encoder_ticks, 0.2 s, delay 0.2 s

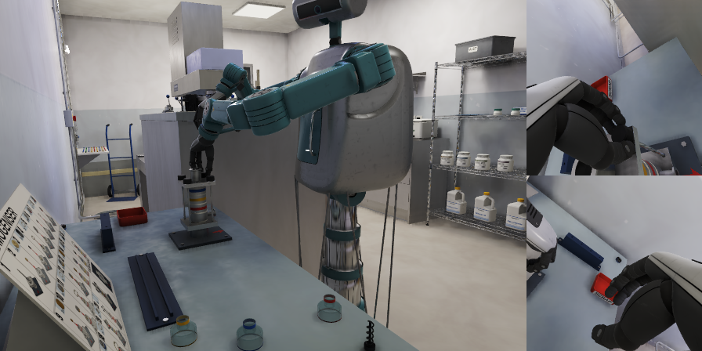R joints 67 60 -53 133 59 -92 59, 417 -231 343, 0 0 -100, 100 8 0, 38, tips 14 20 124, 24 73 125, 7 73 125. L joints 72 13 -82 92 55 -60 27, 456 -75 207, -1 1 -100, -59 81 1, 21, tips 17 -29 124, 24 -66 125, 6 -65 126. Torso joints 450. Base. Camera 490 1068 393, -20 -96 -18, -98 21 -3
2816,2731,1449,3566,2715,1006,2718,38,14,20,124,24,73,125,7,73,125,2863,2198,1112,3091,2668,1367,2351,21,17,-29,124,24,-66,125,6,-65,126,450,0,0,2048

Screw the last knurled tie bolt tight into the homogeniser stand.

2815,2732,1449,3565,2715,1007,2717,38,15,20,124,24,73,125,7,73,125,2806,2051,1131,3080,2354,970,2975,21,15,-28,125,24,-68,126,6,-61,125,450,0,0,2048
